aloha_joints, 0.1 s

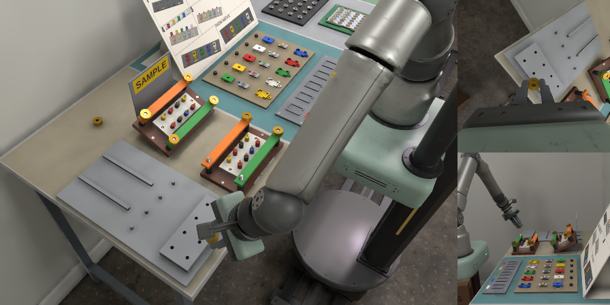R joints -85 42 -4 96 -42 43 53, 226 557 77, 50 5 -86, 76 -50 42, 24. Torso joints 499. Base. Camera 18 841 755, 34 -54 -77, -84 -55 2
[-1.483, 0.725, -0.064, 1.674, -0.724, 0.758, 0.922, 0.22, 0.499, 0.000, 0.000, 0.000]

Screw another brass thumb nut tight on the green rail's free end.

[-1.329, 0.654, 0.080, 1.748, -0.732, 0.753, 0.456, 0.18, 0.499, 0.000, 0.000, 0.000]
